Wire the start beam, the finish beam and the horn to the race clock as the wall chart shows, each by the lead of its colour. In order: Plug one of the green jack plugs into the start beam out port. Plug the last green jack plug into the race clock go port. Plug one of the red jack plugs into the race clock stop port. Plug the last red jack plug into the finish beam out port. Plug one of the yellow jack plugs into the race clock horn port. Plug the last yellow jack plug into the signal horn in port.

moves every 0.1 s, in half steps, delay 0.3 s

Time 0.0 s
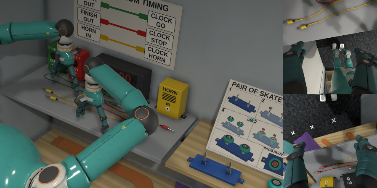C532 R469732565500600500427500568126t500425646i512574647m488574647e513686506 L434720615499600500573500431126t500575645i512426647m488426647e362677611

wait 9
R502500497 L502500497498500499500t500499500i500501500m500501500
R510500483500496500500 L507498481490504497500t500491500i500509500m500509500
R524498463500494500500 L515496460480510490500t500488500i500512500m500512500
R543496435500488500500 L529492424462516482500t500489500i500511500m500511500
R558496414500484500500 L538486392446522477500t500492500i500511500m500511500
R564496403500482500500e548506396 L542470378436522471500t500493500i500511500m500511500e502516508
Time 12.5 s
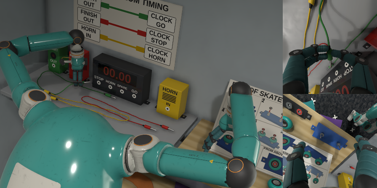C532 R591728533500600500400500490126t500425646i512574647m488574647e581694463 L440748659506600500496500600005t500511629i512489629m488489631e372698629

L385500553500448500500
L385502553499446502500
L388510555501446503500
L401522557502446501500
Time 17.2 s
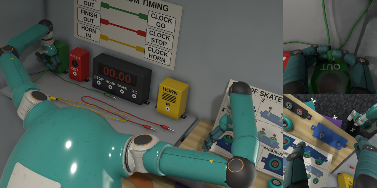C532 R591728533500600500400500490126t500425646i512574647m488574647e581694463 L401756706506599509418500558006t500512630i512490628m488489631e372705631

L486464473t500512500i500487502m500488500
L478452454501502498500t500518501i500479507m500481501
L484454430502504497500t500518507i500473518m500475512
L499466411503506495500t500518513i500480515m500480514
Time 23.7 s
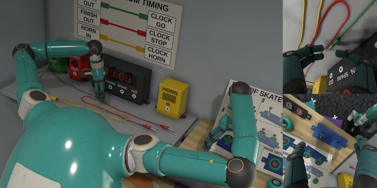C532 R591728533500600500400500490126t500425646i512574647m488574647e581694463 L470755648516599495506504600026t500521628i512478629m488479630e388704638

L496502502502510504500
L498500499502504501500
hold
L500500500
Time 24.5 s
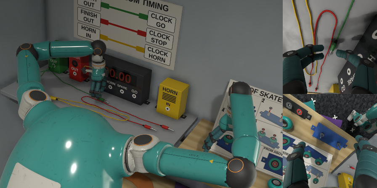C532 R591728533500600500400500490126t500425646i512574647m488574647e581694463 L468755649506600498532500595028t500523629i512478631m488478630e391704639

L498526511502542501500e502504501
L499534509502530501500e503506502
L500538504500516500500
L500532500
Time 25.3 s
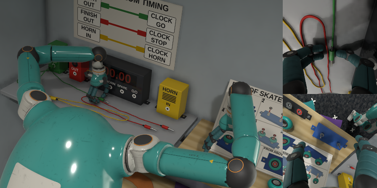C532 R591728533500600500400500490126t500425646i512574647m488574647e581694463 L468765651505600496561500579028t500523629i512479630m488478630e392708640

hold
Lt500496501i500502502m500504501
Lt500495501i500503502
Li500504502m500505501
Lt500497500i500504501m500505500
Lt500498500i500504501m500505500
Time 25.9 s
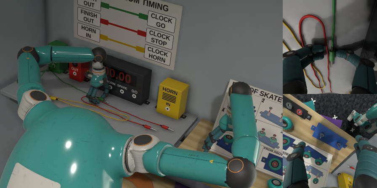C532 R591728533500600500400500490126t500425646i512574647m488574647e581694463 L468765651504600497561500579026t500522629i512479629m488479630e392708640

Lt500498500i500504501m500505500
Lt500497500m500505500
Lt500497501i500503502m500505501
Lt500502500i500503501m500505500
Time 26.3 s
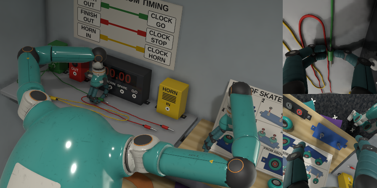C532 R591728533500600500400500490126t500425646i512574647m488574647e581694463 L468765651505600497561500579016t500517629i512484629m488485630e392708640

Lt500503500i500504501m500505500
Lt500502500i500504501m500500499
Li500504501m500499500
Li500504501
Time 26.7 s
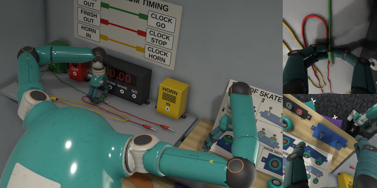C532 R591728532500600500400500490126t500425646i512574647m488574647e581694463 L468765651505600496561500579011t500516629i512487630m488489631e392708640

hold
Li500504501
hold
Li500504501
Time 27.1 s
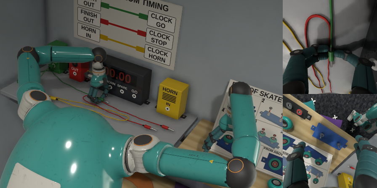C532 R591728532500600500400500490126t500425646i512574647m488574647e581694463 L468765651504600496561500579011t500518629i512490629m488490630e392708640

Lt500492498i500503499m500505498
Lt500486493i500508495m500510494
Lt500481489i500512492m500515491
Li500513493
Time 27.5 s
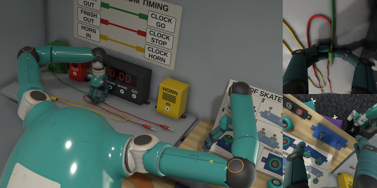C532 R591728532500600500400500490126t500425646i512574647m488574647e581694463 L468765651504600497561500579010t500518629i512493629m488489630e392708640

hold
hold
L499496502
L500480500
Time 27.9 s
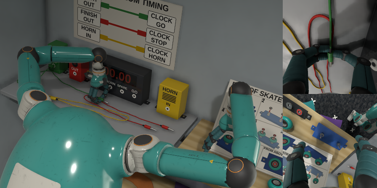C532 R591728533500600500400500490126t500425646i512574647m488574647e581694463 L468765651504600496561500579006t500514628i512493628m488490630e392708640

L503450488
L507426472500496500500
L518426455500482500500
L526442448500466500500
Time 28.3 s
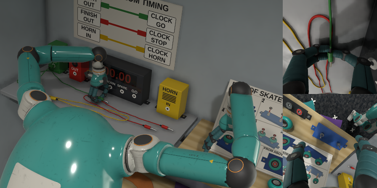C532 R591728533500600500400500490126t500425646i512574647m488574647e581694463 L468764651504600496561500579006t500514628i512493629m488490630e392708640

L531468456500452500500e527476502
L533490464498446499500
L533500468498444499500
L535500469498442499500
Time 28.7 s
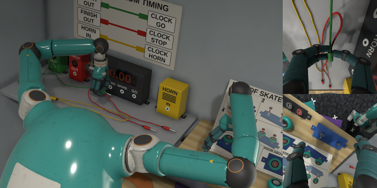C532 R591728533500600500400500490126t500425646i512574647m488574647e581694463 L471749643505600498550500586006t500514628i512493629m488490630e395702640

L535500469500442500500
L533502468499444502500
L533502468498444499500e537486501
L532502470498442499500
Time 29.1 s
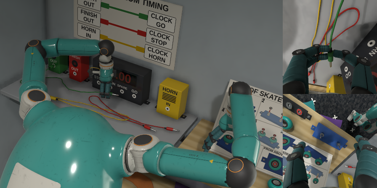C532 R591728533500600500400500490126t500425646i512574647m488574647e581694463 L478748636506600499511500599006t500514628i512493629m488490630e401700641

L529508475500442500500
L530516481500444500500
L528526489498444499500
L525532496498444499500
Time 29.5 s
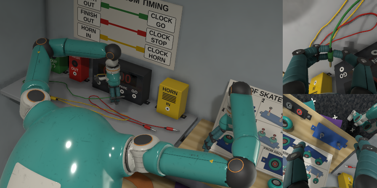C532 R591728533500600500400500490126t500425646i512574647m488574647e581694463 L485748629505600502468500595006t500514628i512493629m488490630e409697641

L524532507500450500500e528504500
L526526515500460500500
L521514519500476500500
L513506517
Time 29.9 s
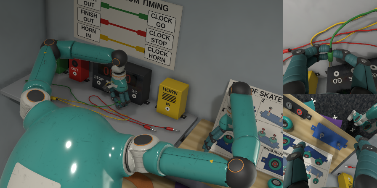C532 R591728533500600500400500490126t500425646i512574647m488574647e581694463 L491753626504600503432500573006t500514628i512493629m488490630e417698642

L506502510
L502500504501500498500
hold
hold
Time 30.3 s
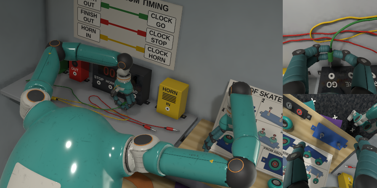C532 R591728533500600500400500490126t500425646i512574647m488574647e581694463 L496757630503600504419500559006t500514628i512493629m488490630e421699642

hold
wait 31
L508502514504496498500
L517502526508492495500
L522504534509490493500
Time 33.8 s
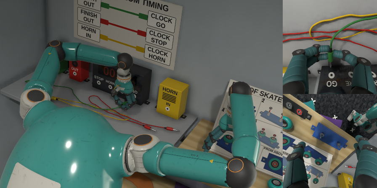C532 R591728533500600500400500490126t500425646i512574647m488574647e581694463 L496757630503600505419500559006t500514628i512493629m488490630e421699642

L522504534509492493500
L518502529
L513500524
L509500520
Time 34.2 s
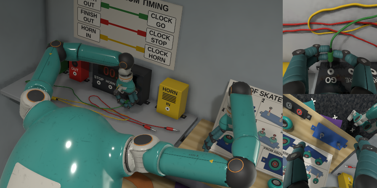C532 R591728533500600500400500490126t500425646i512574647m488574647e581694463 L499757635506599509416500555006t500514628i512493629m488490630e422700642

L508500514
L507500509
hold
hold
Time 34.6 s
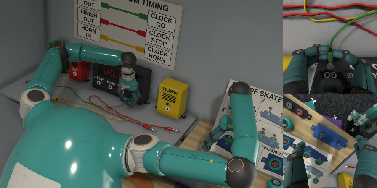C532 R591728533500600500400500490126t500425646i512574647m488574647e581694463 L502758641507599511416500554006t500514628i512493629m488490630e424701642

hold
L503498507
L508498514
L510500518
L511500521500498500500
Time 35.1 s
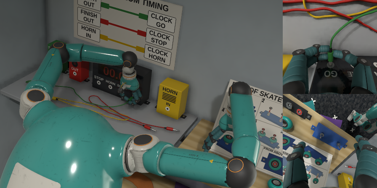C532 R591728533500600500400500490126t500425646i512574647m488574647e581694463 L503758642507599511416500554006t500514628i512493629m488490630e425701642

L511500521e511494497
L512498523
L512500519
L507500511
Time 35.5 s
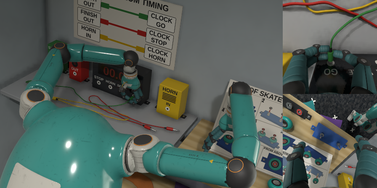C532 R590728532500600500400500490126t500425646i512574647m488574647e581694463 L504758644507599511415500553006t500514628i512493629m488490630e426701642

hold
hold
L506500510
L508500514
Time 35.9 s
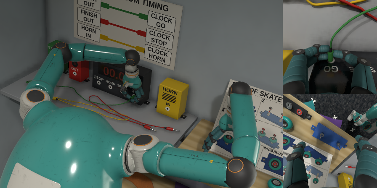C532 R590728533500600500400500490126t500425646i512574647m488574647e581694463 L505758646507599511415500553006t500514628i512493629m488490630e427701641

hold
hold
hold
L501500503
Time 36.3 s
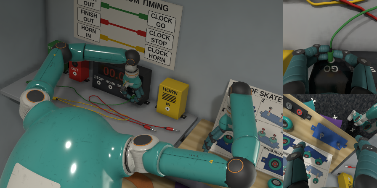C532 R590728532500600500400500490126t500425646i512574647m488574647e581694463 L506758646507599511415500553006t500514628i512493629m488490630e427701641

L496500495
L497500493500500500500
hold
hold
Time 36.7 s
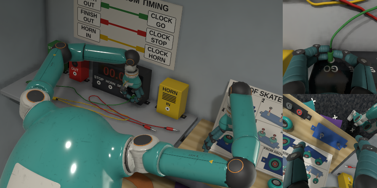C532 R591728533500600500400500490126t500425646i512574647m488574647e581694463 L505758646508599512415500553006t500514628i512493629m488490630e427701641

L499500497t500483490m500515492
Lt500489494i500507496m500509495
Lt500500499i500494500m500497499
L499496495t500508502i500486501m500489500
L496488491t500510502i500485501m500488500
L493474484t500510502m500490500
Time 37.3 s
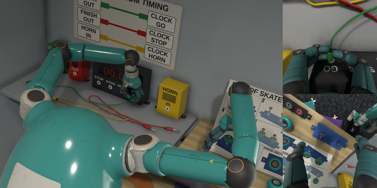C532 R591728533500600500400500490126t500425646i512574647m488574647e581694463 L505758646508599512415500553006t500514628i512493629m488490630e426701641

L482458471500502500500t500504500i500495500m500496500
L476448451500508500500t500500499i500499500
L486452426499520502500
L508464407496534502500t500499500e520476491
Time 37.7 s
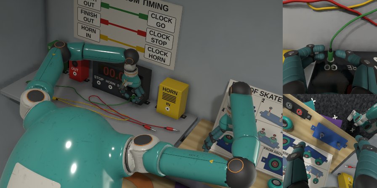C532 R591728533500600500400500490126t500425646i512574647m488574647e581694463 L504755644508599512415500553027t500523630i512479630m488479630e426699641

L549482413495548504500e559484486
L587496428497556505500e596500480
L606504435498560503500e612508471
L607506438498560503500e610512463
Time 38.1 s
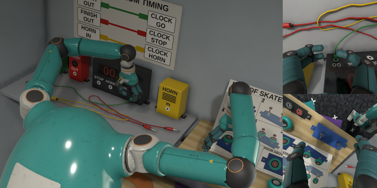C532 R590728533500600500400500490126t500425646i512574647m488574647e581695463 L502745629509599510424500565029t500524629i512478630m488478630e425694640

L607504438498560503500e607508452
L601514439498560503500
L587530447499556502500
L570544460502550501500
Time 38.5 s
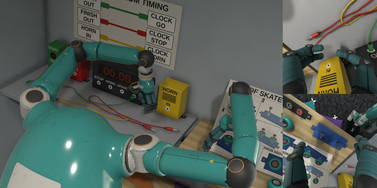C532 R591728533500600500400500490126t500425646i512574647m488574647e581694463 L526745613508600503464500593029t500523630i512478630m488478630e453695631

L545544475502536501500
L524534487500522500500
L510518494500512500500
hold
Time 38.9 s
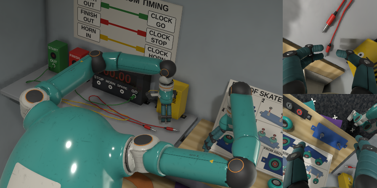C532 R591728533500600500400500490126t500425646i512574647m488574647e581694463 L543752602506600500503500600029t500523630i512478630m488478630e469701621

hold
hold
L499516509499512497500t500499499i500501500m500501500
L501534514499524497500t500494498i500504499m500504499
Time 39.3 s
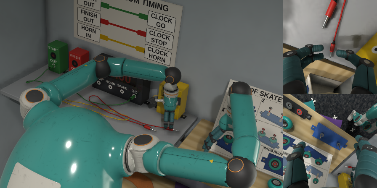C532 R591728533500600500400500490126t500425646i512574647m488574647e581694463 L545755601505600499511500599029t500523630i512478630m488478630e471703620

L502542513500522500500t500498499i500502499m500502499
L501542505500512500500t500494498i500505498m500505498e500520504
L501532503t500501500i500501500m500501500e498510503
L499520502t500497499i500503499m500503499
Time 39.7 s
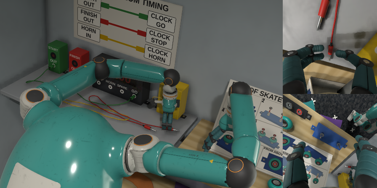C532 R591728533500600500400500490126t500425646i512574647m488574647e581694463 L545760603506600498521500598024t500520628i512480630m488480630e470705622

L500508500t500503502i500498502m500498502
hold
Li500496503
Lt500503502i500496503
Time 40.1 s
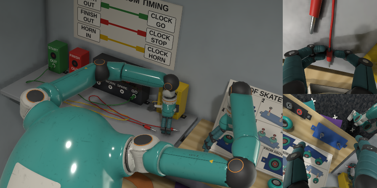C532 R591728533500600500400500490126t500425646i512574647m488574647e581694463 L546765603506600498525500597019t500518628i512483628m488482629e470708622

Lt500497502i500501503m500503501
Lt500496501i500503502m500504500
hold
Lt500496500i500504501m500505500
Li500504501m500505500
hold
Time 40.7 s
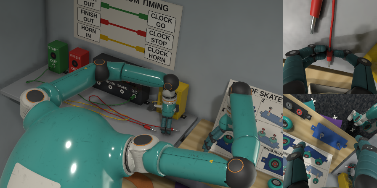C532 R590728533500600500400500490126t500425646i512574647m488574647e581694463 L546765603506600498525500597016t500517629i512484629m488484630e470708622

Lt500503501i500503502m500499500
Li500503502
Lt500499499i500500501m500503499
Lt500491495i500504498m500509496
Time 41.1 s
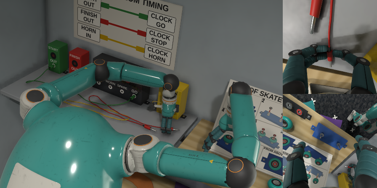C532 R590728533500600500400500490126t500425646i512574647m488574647e581694463 L546765603506600498525500597010t500514629i512488629m488487631e470708622

Lt500485491i500509494m500514493
Lt500483490i500512494m500514492
hold
hold
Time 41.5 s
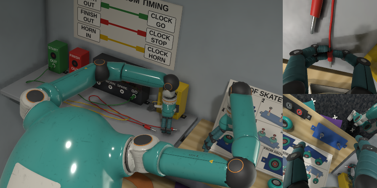C532 R591728533500600500400500490126t500425646i512574647m488574647e581694463 L546765603506600498525500597007t500514628i512490628m488489630e470708622

L499494502m500515493
L497478501m500515492
L490446501501492498500
L475424504500484500500t500484490i500513493
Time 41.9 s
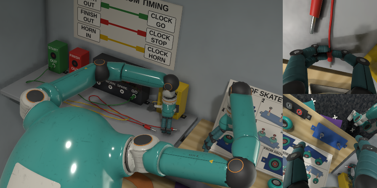C532 R591728533500600500400500490126t500425646i512574647m488574647e581694463 L545765603506600498525500597006t500512628i512490629m488489630e470708622

L446428517500474500500
L420444534500466500500e427462545
L402468547499464502500e408474553
L396490550499466502500e402490551
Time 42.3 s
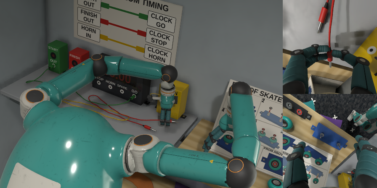C532 R591728533500600500400500490126t500425646i512574647m488574647e581694463 L540752605507600499513500599005t500512628i512490629m488489630e464701625

L395500552499468502500e395500547
L394500553499466502500e391496538
L394500553499466502500e389498530
L393502551499468502500e390500521
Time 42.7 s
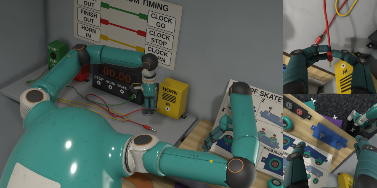C532 R591729533500600500400500490126t500425646i512574647m488574647e581694463 L520748614507600501490500600005t500512628i512490629m488489630e449697634

L395500552499468502500e389496511
L395500552499466502500
L394502553499466502500
L394500553500466500500
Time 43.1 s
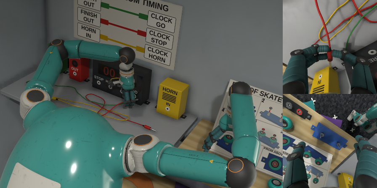C532 R591728533500600500400500490126t500425646i512574647m488574647e581694463 L497747625507600502466500594005t500512628i512490629m488489630e424697641

L394500553500466500500
L395500552499466502500e397496469
L398512554499466502500e408494464
L410524558499466502500
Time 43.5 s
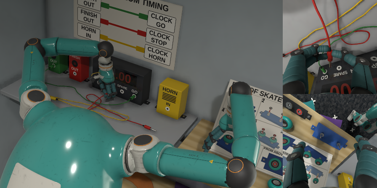C532 R591728533500600500400500490126t500425646i512574647m488574647e581695463 L471748638506600504440501580005t500512628i512490629m488489630e394698638

L440540558501472503500
L476546556502478501500
L499532541502488501500
L508512526500496500500
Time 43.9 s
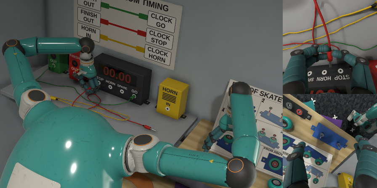C532 R590728533500600500400500490126t500425646i512574647m488574647e581694463 L453751649504600504424501565005t500512628i512491629m488489630e379697633

hold
hold
hold
L511498513502498501500
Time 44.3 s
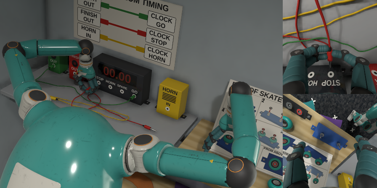C532 R591728533500600500400500490126t500425646i512574647m488574647e581694463 L453757656504600505419500559005t500512628i512491629m488489630e379700633

L519498527
L523500535500498500500
L522500534500496500500
L518500529
